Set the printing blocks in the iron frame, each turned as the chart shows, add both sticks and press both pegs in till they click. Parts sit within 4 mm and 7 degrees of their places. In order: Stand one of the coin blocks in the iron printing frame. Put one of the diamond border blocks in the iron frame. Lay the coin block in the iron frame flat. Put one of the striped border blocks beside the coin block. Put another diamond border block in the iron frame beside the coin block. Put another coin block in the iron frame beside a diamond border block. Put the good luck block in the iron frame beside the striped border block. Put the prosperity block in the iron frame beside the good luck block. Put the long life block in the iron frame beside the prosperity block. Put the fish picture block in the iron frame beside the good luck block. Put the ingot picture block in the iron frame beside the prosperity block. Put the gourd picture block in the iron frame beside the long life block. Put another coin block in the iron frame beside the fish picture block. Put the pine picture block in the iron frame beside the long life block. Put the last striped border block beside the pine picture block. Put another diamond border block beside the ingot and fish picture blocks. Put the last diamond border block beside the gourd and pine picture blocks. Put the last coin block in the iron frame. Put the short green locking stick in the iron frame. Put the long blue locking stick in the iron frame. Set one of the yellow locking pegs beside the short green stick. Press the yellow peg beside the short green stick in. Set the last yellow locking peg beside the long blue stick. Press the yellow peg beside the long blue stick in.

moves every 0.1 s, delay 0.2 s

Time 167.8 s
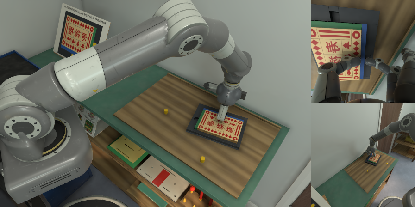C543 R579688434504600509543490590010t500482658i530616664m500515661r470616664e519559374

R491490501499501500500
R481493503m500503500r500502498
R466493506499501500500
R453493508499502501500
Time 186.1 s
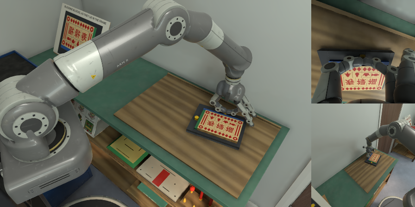C543 R583689436505600498590495456000t500489656i530615666m500508659r470611668e511564394

R500506500
R500496500t500500501i500503498m500499500r500504498
R500484499t500497501i500508494m500503500r500512492
R498477498t500488501i500510492m500514500r500517488
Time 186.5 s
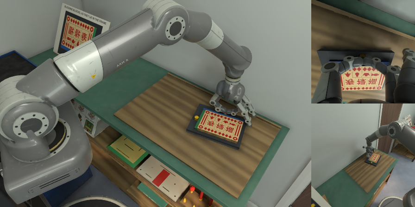C543 R583689436505600498590495456000t500489657i530613666m500508659r470606670e510564395

R494474497t500479500i500508493m500522500r500514489
R490466494t500479502m500522501
R487455492t500485501
R485449491r500503497
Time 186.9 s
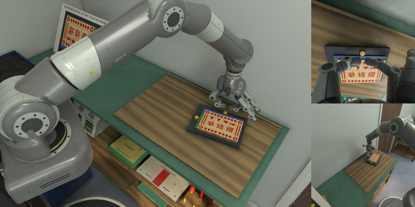C543 R581679435505600498590495456024t500475658i530623658m500523660r470623658e507553393

R485450492m500502500
R487458493
R490467494t500500499
R493478496
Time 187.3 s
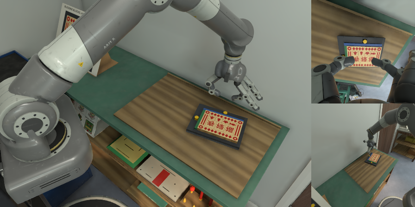C543 R575657431506600498590494456045t500465658i530624657m500533660r470622659e498536388

R496487498
R498495500
R500498500e502500497
hold
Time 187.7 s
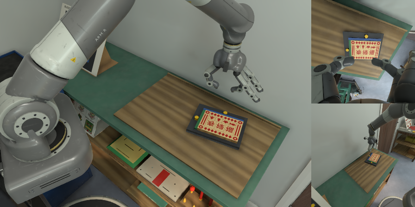C543 R572649430505600498590494456045t500465658i530624657m500533660r470622659e495532386

hold
hold
hold
hold
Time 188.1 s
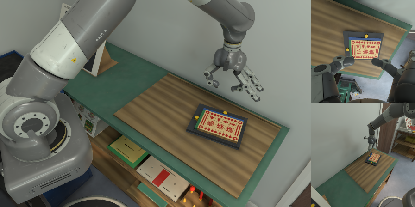C543 R572649430505600497590495456045t500465657i530624657m500533660r470622659e496532385

hold
hold
hold
hold
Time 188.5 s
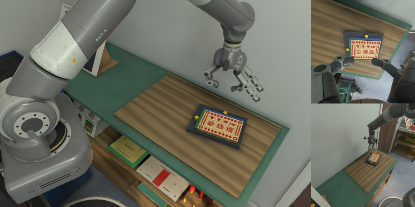C543 R572649430505600497590495456045t500465657i530624657m500533660r470622659e496532385

hold
hold
hold
hold
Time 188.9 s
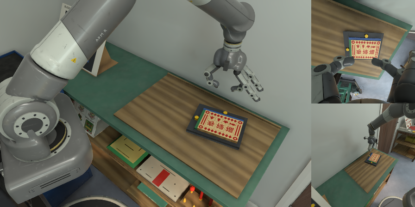C543 R572649430505600497590495456045t500465657i530624657m500533660r470622659e496532385

done
